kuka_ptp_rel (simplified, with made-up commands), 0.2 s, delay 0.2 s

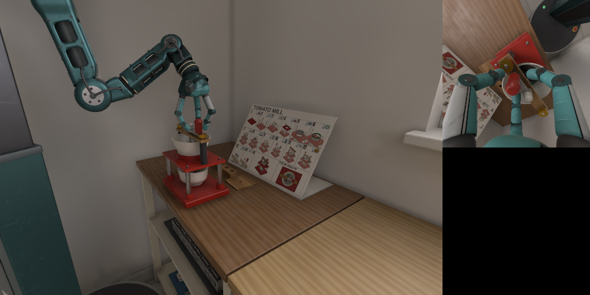R joints 39 4 121 -33 -97 -139, 300 -265 255, -1 -4 -100, 5 100 -4, 46, tips 0 -31 152, 26 15 152, -28 16 152. Torso joints 843. Base. Camera -295 -672 420, 83 45 -32, 47 -88 -1

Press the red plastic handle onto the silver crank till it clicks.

PTP_REL {A1 -0.03, A2 3.31, A3 3.78, A4 -1.00, A5 -5.88, A6 -4.08}
GRIP(46.0)
